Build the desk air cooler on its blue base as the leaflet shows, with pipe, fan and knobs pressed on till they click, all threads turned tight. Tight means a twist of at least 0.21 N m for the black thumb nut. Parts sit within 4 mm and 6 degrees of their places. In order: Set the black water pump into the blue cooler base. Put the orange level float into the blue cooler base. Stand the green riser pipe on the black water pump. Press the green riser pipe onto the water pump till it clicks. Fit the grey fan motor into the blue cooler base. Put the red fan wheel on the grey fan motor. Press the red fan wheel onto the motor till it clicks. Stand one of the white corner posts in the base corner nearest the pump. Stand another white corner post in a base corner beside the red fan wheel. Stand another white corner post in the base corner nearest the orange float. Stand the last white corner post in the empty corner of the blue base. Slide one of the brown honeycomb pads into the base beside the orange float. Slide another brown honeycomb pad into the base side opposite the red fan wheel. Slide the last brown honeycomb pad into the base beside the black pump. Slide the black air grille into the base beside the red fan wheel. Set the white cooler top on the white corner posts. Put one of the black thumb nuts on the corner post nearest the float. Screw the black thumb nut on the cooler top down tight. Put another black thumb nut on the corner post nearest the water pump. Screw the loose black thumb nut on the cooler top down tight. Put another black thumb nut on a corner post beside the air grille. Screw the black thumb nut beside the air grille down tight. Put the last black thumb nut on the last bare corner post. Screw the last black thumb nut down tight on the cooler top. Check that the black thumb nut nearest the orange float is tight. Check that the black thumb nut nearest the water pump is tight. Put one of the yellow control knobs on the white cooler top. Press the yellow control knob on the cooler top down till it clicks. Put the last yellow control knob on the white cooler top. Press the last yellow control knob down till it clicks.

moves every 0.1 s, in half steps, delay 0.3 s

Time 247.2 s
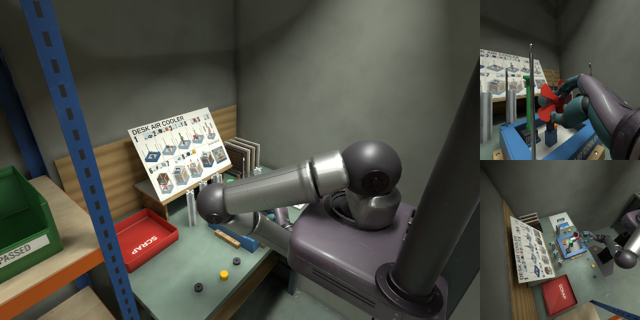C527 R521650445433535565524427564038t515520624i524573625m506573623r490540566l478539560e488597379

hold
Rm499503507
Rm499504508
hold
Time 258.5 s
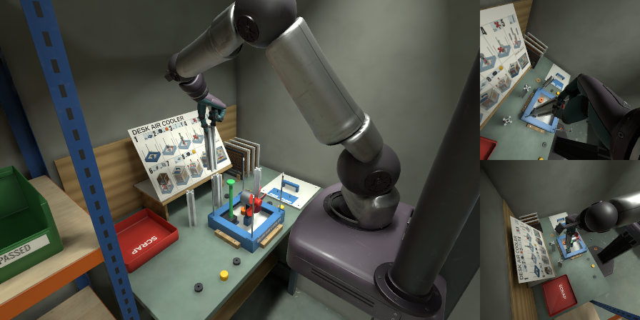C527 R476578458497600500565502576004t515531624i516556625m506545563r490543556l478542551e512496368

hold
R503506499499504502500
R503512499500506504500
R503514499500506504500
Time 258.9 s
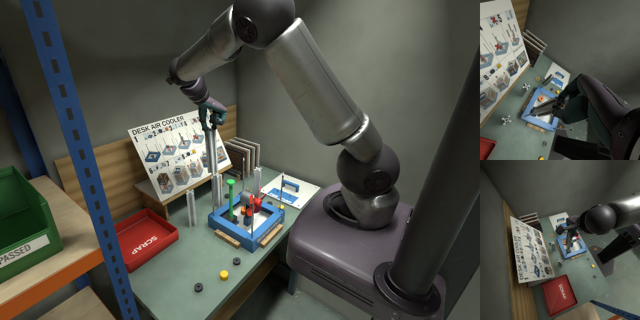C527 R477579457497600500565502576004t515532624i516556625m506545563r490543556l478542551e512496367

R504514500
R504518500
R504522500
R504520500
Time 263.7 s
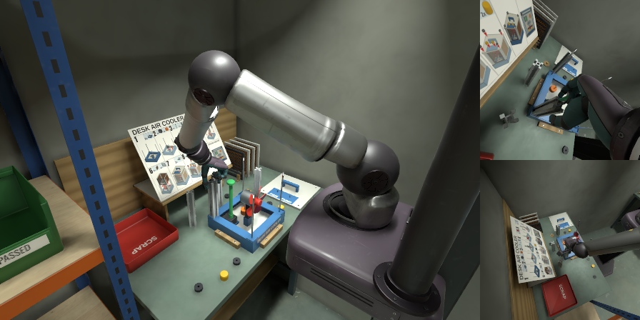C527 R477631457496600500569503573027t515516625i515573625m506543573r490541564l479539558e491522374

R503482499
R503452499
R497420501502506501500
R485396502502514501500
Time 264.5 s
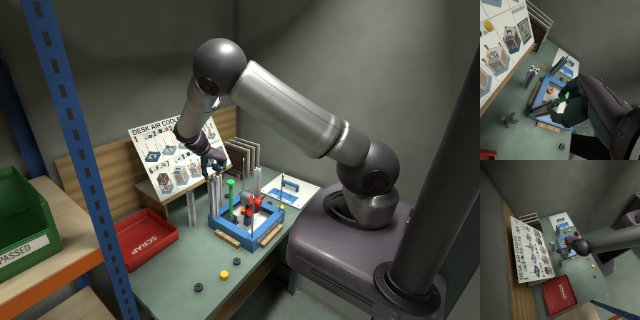C527 R476620457496600500571503570022t515521625i515572625m506543574r490540566l479539559e494517372

R407600502499570502500
R444610499499552502500
R473590498499532502500
R492558498
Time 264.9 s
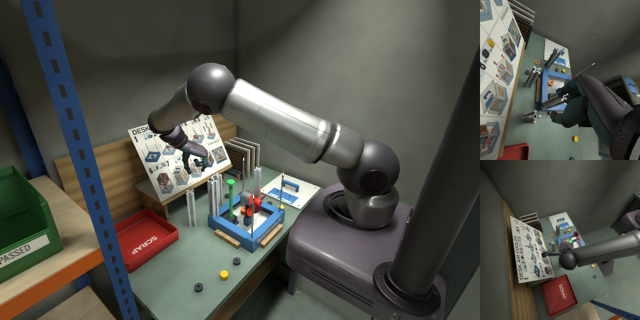C527 R459620458496600502591503541022t515521625i515572625m506543574r490540566l479539559e489527379

R498528499
hold
hold
hold
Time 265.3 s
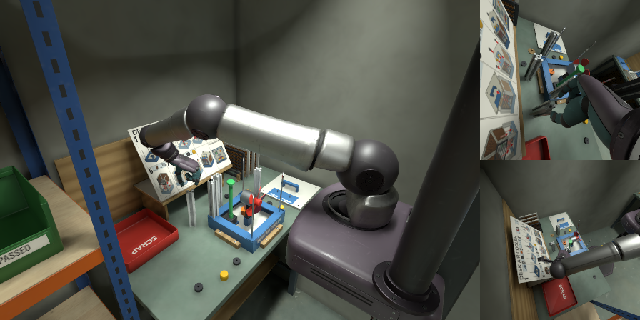C527 R454633458496600503597503524022t515521625i515572625m506543574r490540566l479539560e485545388

hold
R504524500t500496500i500504500
R503546502
R503560502i500503500
R503556502
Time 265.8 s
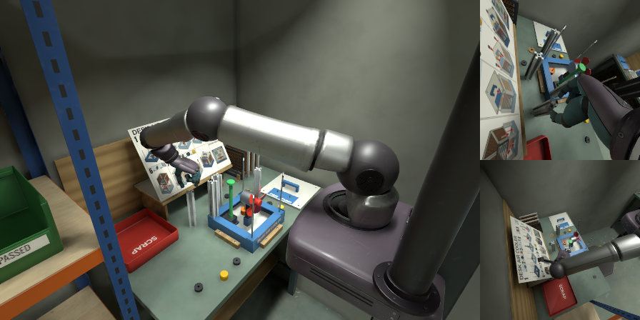C527 R453634458496600503597503523022t515521625i515572625m506543574r490540566l479539560e485546389

R503538499
hold
hold
hold
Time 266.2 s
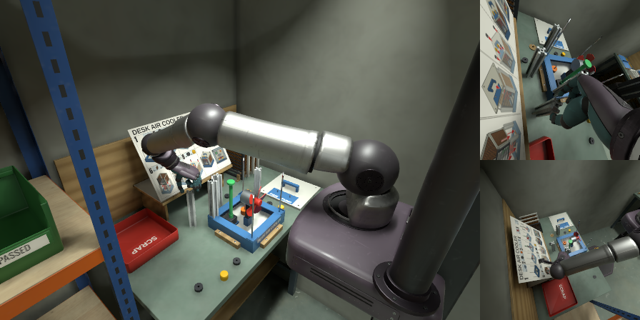C527 R453641459496600502597503523027t515518625i515576625m506543574r490540566l479539560e485551390

R504500500
hold
Rt500506500i500495500
hold
Rt500506500i500495500
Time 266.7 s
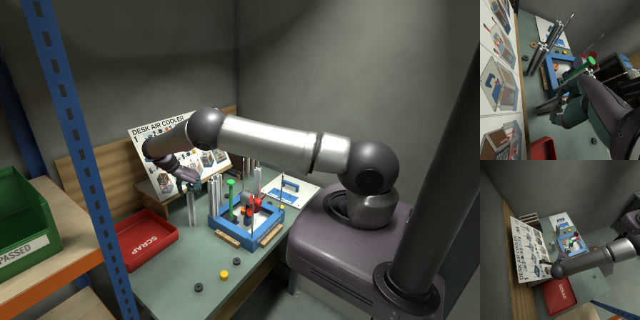C527 R454644458496600502597503523027t515517625i515576625m506543574r490540566l479539560e485552391

Rt500505500i500495500
Rt500505500i500495500
Rt500505500i500495500
Rt500505500i500494500
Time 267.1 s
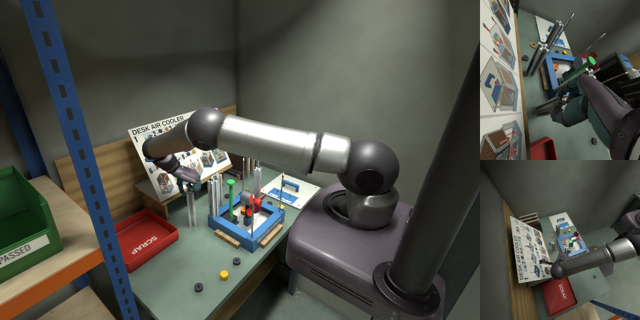C527 R454644458496600502597503523019t515524625i515571626m506543574r490540566l479539560e485552391

Rt500505500i500494500
Rt500500499i500494500
Rt500499500i501493500
Ri501493500
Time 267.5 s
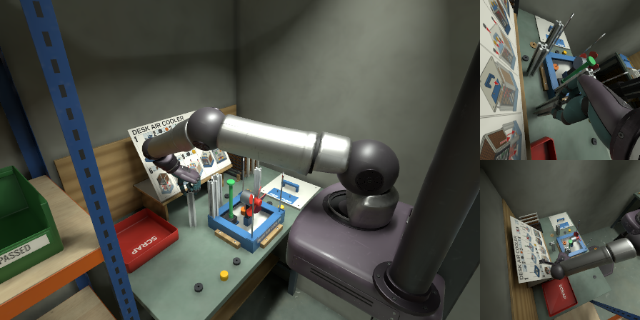C527 R454644458496600503597503523010t515529625i515565626m506543574r490540566l479539560e485552391

Ri501492499
Ri501492499
Rt500505499i500495499
Rt501510498i501492498m500500499r500500499l500500499
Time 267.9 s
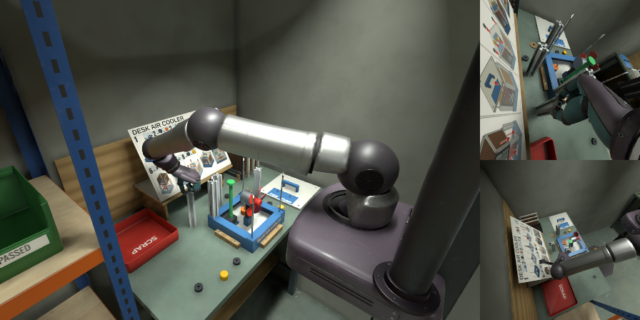C527 R454644458496600503597503523009t515527625i516559627m506543574r490540566l479539560e485552391

Rt501514496i502489495m500500497r500500497l500500497
R503494499t501515496i502487495l501500497
R505464499500502500500t501514496i502487495m500500497r500500497
R511428493500506500500m500500497r500500497l501501497
R526386481500516500500t501512497m500500497
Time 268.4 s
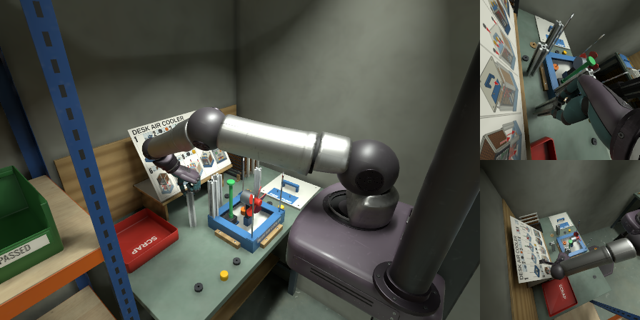C527 R454644458496600502597503523005t515529625i516555626m506544573r490540565l479539558e485552391

R544360466500528500500m500500497r500500497l500500498
R562344451500538500500m500500497r500500497l500500498
R575342445500544500500
R586344440498548499500m500500497r500501498l500501498
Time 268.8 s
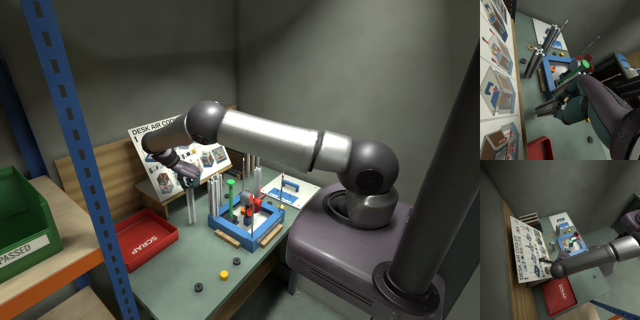C527 R455636458496600503598503521004t515530624i516555626m506544569r490540561l479540555e485547389

R593348439498548499500
R602350440498548499500
R608356442498546499500m500501498r499501499l500501499
R617360442498546499500
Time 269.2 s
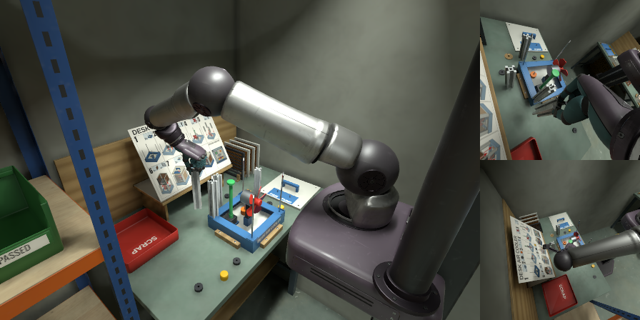C527 R464613450496600504600504500004t515530624i516555626m506544566r490540558l479540552e490527382

R623368444498546499500
R633378443497546498500t502513497r500501499l500501500
R640392442497548498500
R650426439497554498500
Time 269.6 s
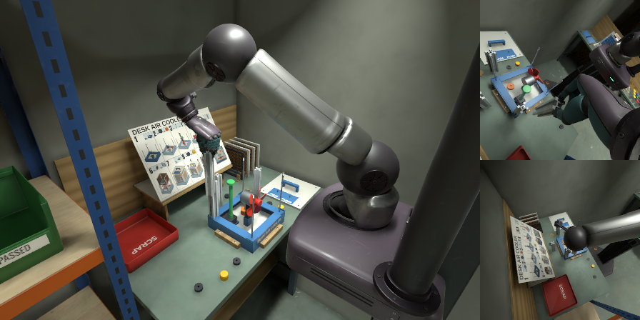C527 R479591441497600504597504476005t515530624i516555626m506545563r490542557l478541551e499509374

R647464439498556499500
R620512449498548499500
R580544464498534499500
R545546480499520497500
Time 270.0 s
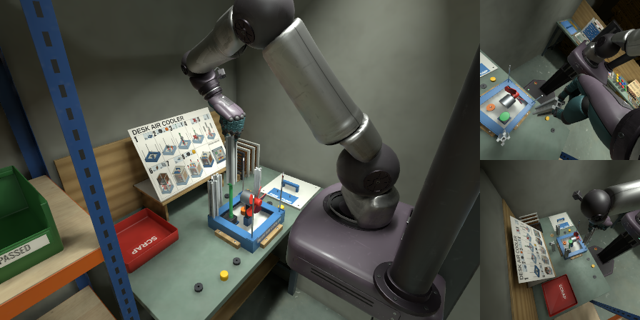C527 R499574433498600504588504453005t515530625i516555626m506545563r490542556l478542551e514494368

hold
hold
hold
hold
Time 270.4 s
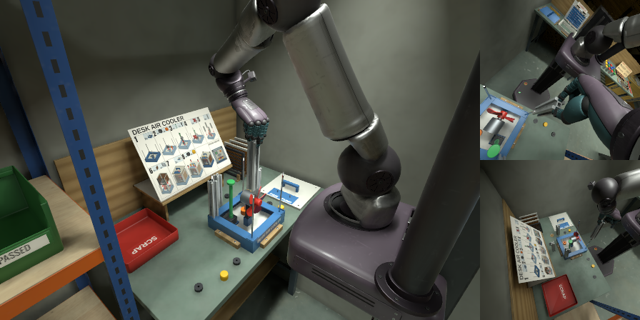C527 R514578426499600504576503436005t515531625i516555626m506545563r490543556l478542551e520490366

hold
R503506499502498501500
R501512498503498502500
R503514499
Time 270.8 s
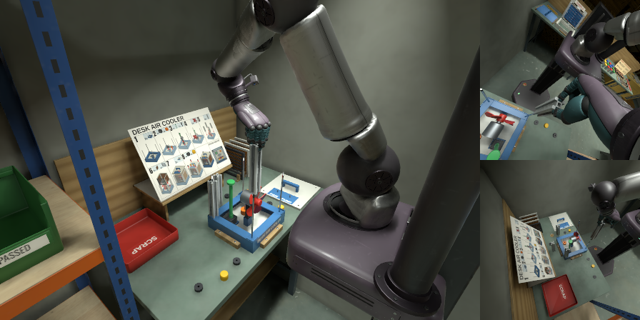C527 R515579426500600504575502434005t515531625i516555626m506545563r490543556l478542551e520490366

R503514499
R503518499
R503524499
R504520500
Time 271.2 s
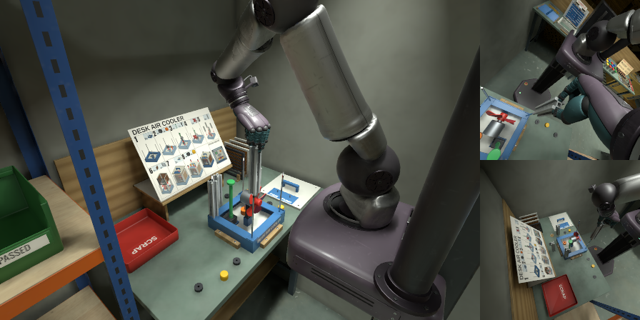C527 R514581426500600505576504435005t515531625i516555626m506545563r490543556l478542551e520490365

hold
hold
hold
hold
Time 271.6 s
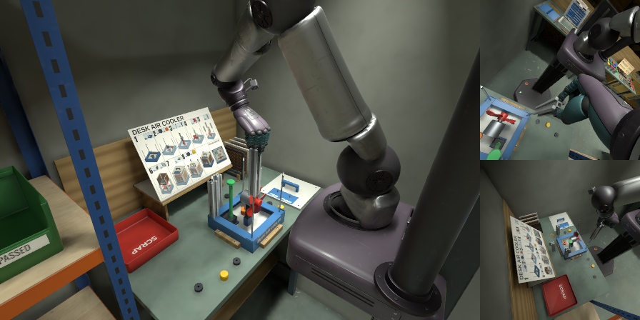C527 R515583425499600505576504435004t515531624i516555626m506545563r490543556l478542551e519490365

R502502501
R502496501
R502494501
R502492501
R503494499502500501500
hold
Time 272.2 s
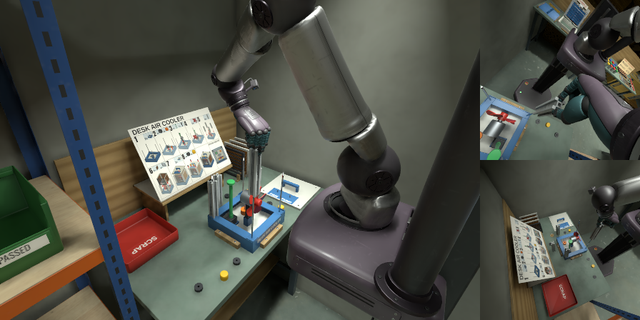C527 R515583426499600505576504435004t515530625i516554625m506545563r490543556l478542551e519490365

hold
hold
hold
R504498500499498497500
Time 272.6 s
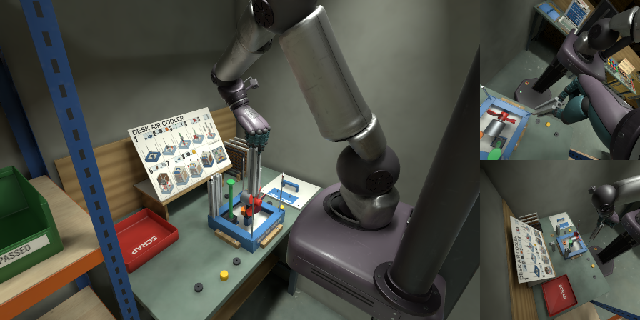C527 R514582426499600506576505435004t515531625i516555626m506545563r490543556l478542551e519490365

hold
R504500500
R503502499
R503512499
R504518500
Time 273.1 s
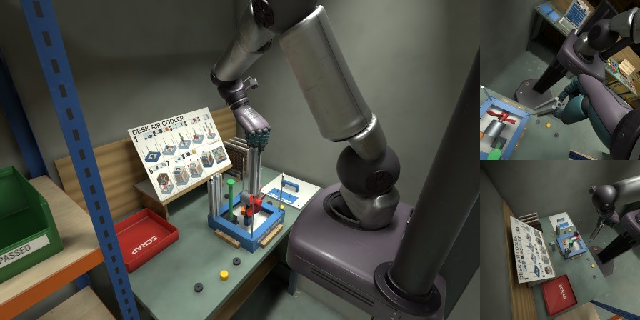C527 R515582426500600506576504435004t515531625i516555626m506545563r490543556l478542551e519490365

R504518500
hold
hold
hold
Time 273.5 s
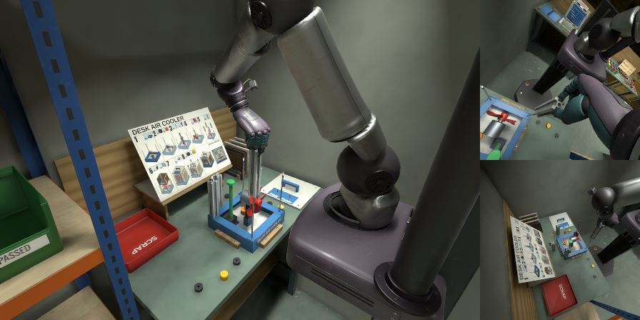C527 R515584425500600506576503436004t515531625i516555626m506545563r490543556l478542551e518491365

hold
R503500490t501514496
R506502483t502515495i503486495
R506506483
R506512487
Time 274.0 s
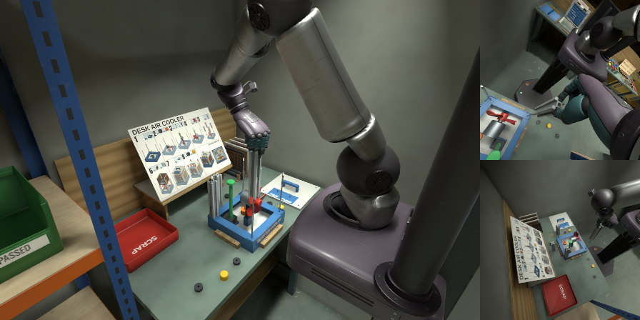C527 R515585425500600506576504436004t515531625i516555626m506545563r490543556l478542551e518491365

R504522498i501485494
R502534504
R503550511
R503562511
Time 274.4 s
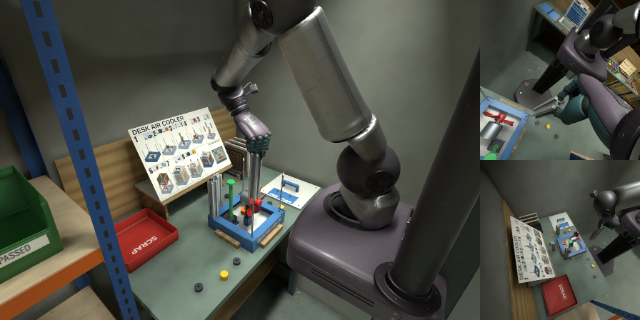C527 R515586423500600506576504436004t515531624i518555626m506545563r490543556l478542551e518491364

R503572511
R503578507
R502582504
R503584502
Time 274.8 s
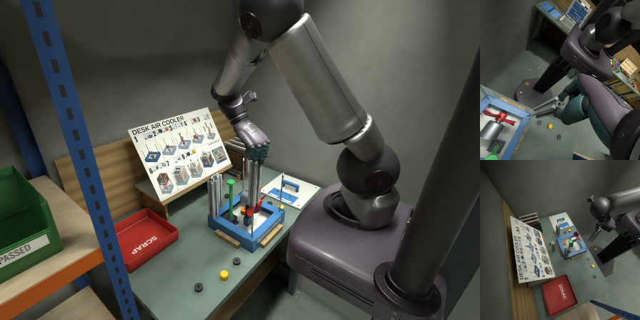C527 R515594424500600506576503436004t515531624i516555626m506545563r490543556l478542551e514494366

R503584502499500502500
R503584502
R503584502
R503584502
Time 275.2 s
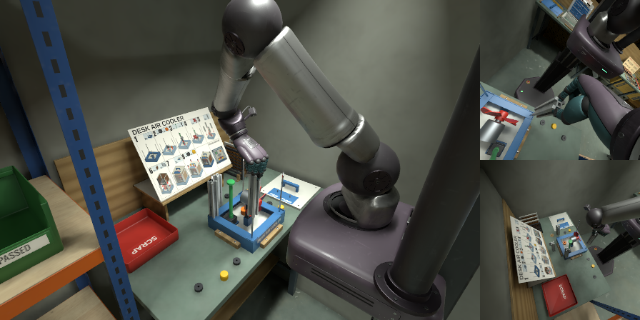C527 R515606425501600506576503436004t515531624i516555626m506545563r490543556l478542551e507500369

R503584502502500501500
R503582502504500500500
R503566502
R503548499
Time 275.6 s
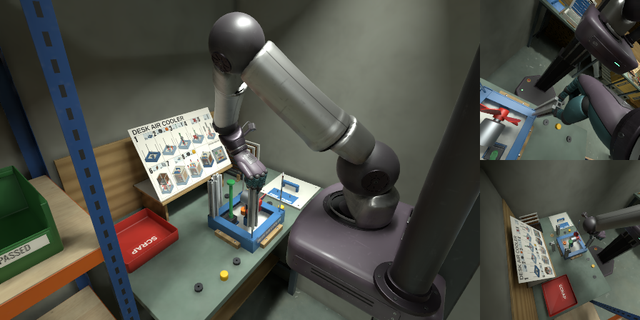C527 R515619425500600505576503436004t515531624i516555626m506545563r490543556l478542551e501507373

R503532499
R503524499
R503516502501500503500
hold
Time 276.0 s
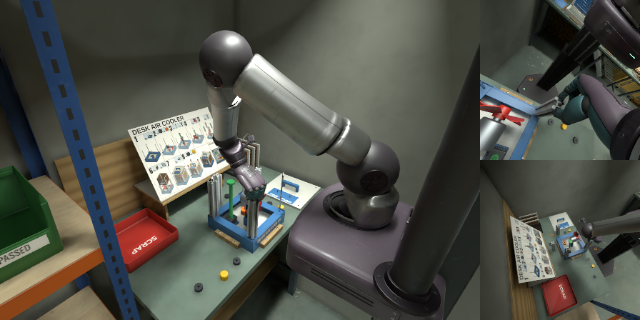C527 R515629426501600507576504436004t515531624i516555626m506545563r490543556l478542551e496514376

hold
hold
Rt501512497i502490496
Rt500504499i500497499
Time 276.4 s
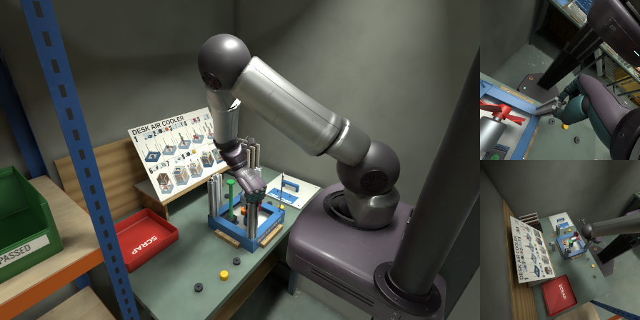C527 R515631426500600507576505436004t515530624i516554625m506545563r490543556l478542551e495515377

Rt500499500i500501500
Rt500497500i499503500
Rt500495500i499505500
Rt500486500i499519500m500498503r500500503l501498503
Rt500484500i499522499m500497505r500499504l500499503
Rt500483500m500499507r500498507l500499504
Rt501491500i500503500m500500506r500499504l500499502
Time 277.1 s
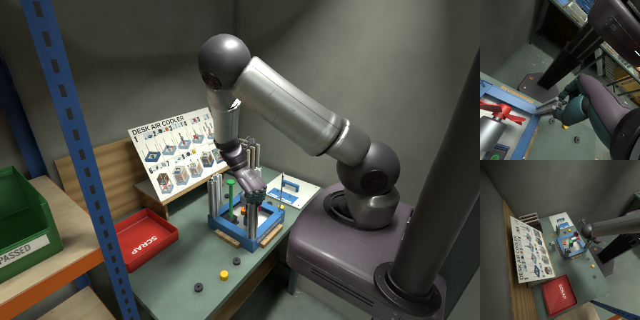C527 R515631426499600507576505436007t515529624i516557625m506545563r490543556l478542551e495515377

Rt500504501i500497501m500501506r500501503l500500502
Rt500508501i500496501r500500502l501498503
Rt500508500r500500502
Rt500504500l501499503
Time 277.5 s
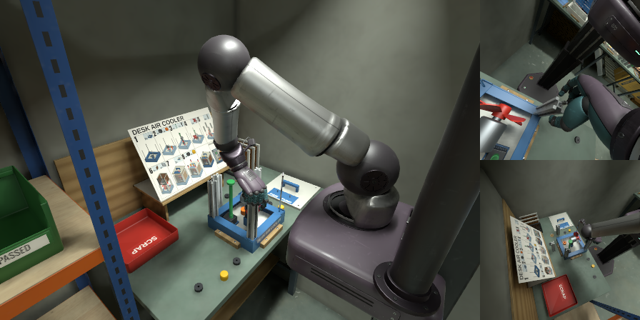C527 R515632426500600507576505436032t515513624i515576625m506543571r490541563l478540555e495515377

R503500499i500499500r500499501
R503494499r500499501
R503470499
R502440501500498500500
R500410504500494500500
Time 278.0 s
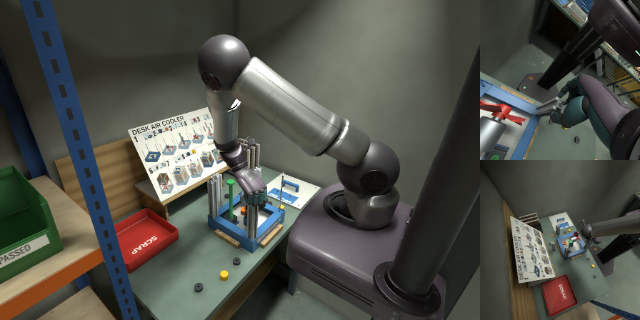C527 R515632426500600507576505436022t515521624i515573625m506543574r490541565l479539559e495515377

R497394512500484500500
R484392535500462500500
R468400560498438499500
R453418589498418499500
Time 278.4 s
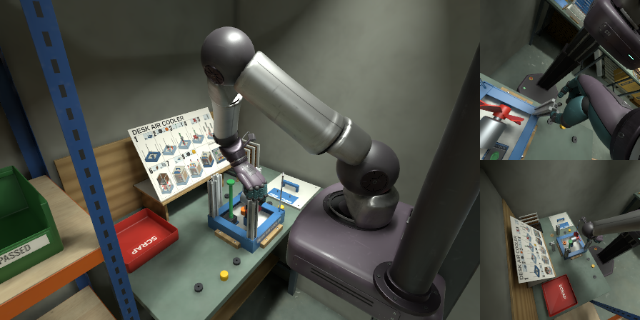C527 R514625426499600507577505436022t515521625i515572625m506543574r490540566l479539559e498511375

R441438609498408499500
R432462627501408498500
R425484639501410498500
R422506644501416498500
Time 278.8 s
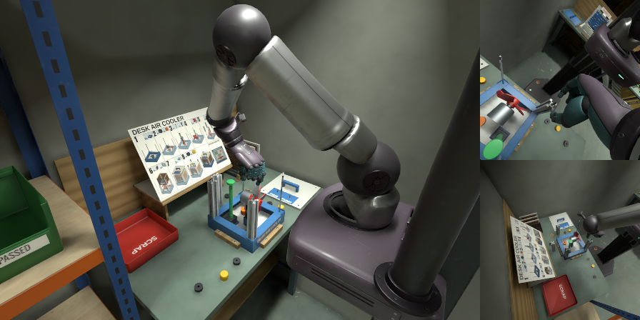C527 R510610433498600506590505458022t515521625i515572625m506543574r490540566l479539559e503504371

R421522646500420500500
R422536644500422500500
R423550643500422500500
R426566637500418500500
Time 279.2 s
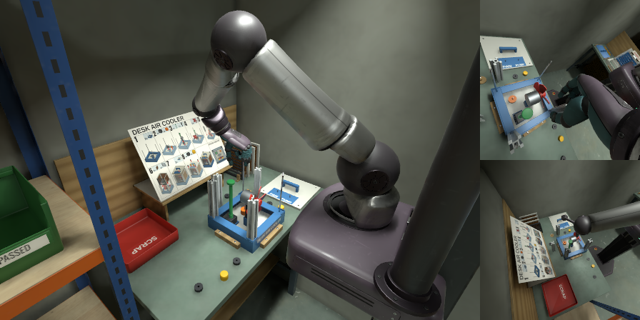C527 R499606452496600504600504504022t515521625i515572625m506543574r490540566l479539559e501507376

R431580629500414500500
R441592612502412501500
R452600590502412501500
R469598563502428501500
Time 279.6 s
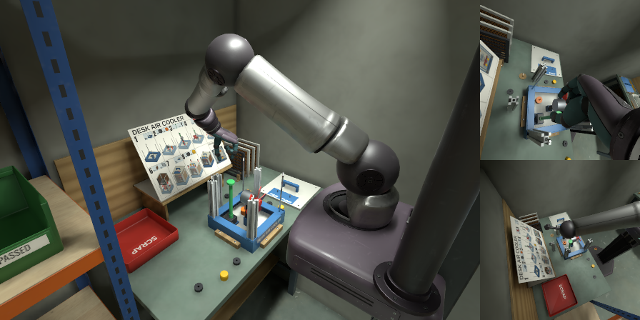C527 R487612474495600501590503543022t515521625i515572625m506543574r490540566l479539559e497516388

R482588538502446501500
R491564518
hold
hold
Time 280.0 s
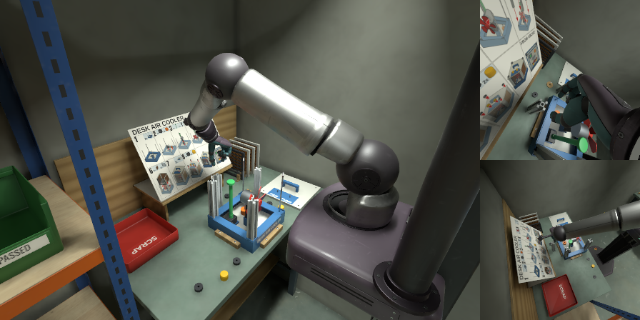C527 R479626489496600499563503578022t515521625i515572625m506543574r490540566l479539559e496525398

hold
hold
hold
R503524499499500502500t500496500i500504500
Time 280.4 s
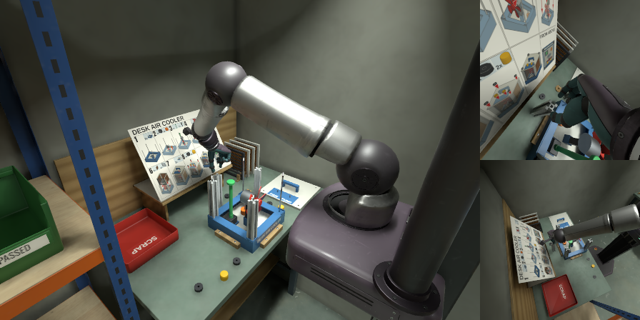C527 R477634492496600499552503585022t515521625i515572625m506543574r490540566l479539559e495529400

R503546499
R503560499t500497500
R503558499
R503540499
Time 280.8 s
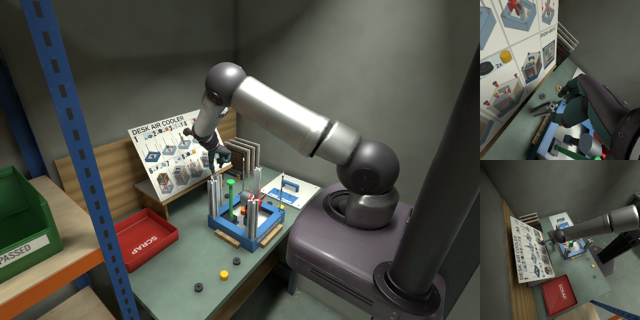C527 R477635492495600499552503585024t515519625i515574625m506543574r490540566l479539559e495529400

hold
R503508499
hold
hold
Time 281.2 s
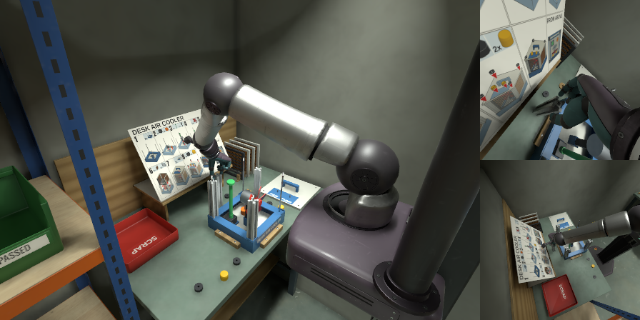C527 R477643492495600499552504585027t515518625i515576625m506543574r490540566l479539559e493535402

hold
Rt500506500i500495500
hold
Rt500506500i500495500
Rt500505500i500495500
Rt500504500i500495500
